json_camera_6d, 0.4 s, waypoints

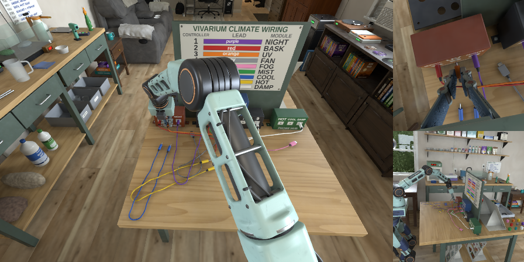R -138 -39 908, 2 41 91, 100 3 -3, 12. Base. Camera 669, 0 -72 -70
{"arm": {"position": [-0.138, -0.039, 0.908], "rotation": [0.037, -0.912, 0.409, 0.999, 0.026, -0.031], "gripper": 0.012}, "base": [0.000, 0.000, 0.000]}

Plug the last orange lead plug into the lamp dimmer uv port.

{"arm": {"position": [-0.138, -0.047, 0.916], "rotation": [0.039, -0.912, 0.407, 0.999, 0.029, -0.031], "gripper": 0.000}, "base": [0.000, 0.000, 0.000]}
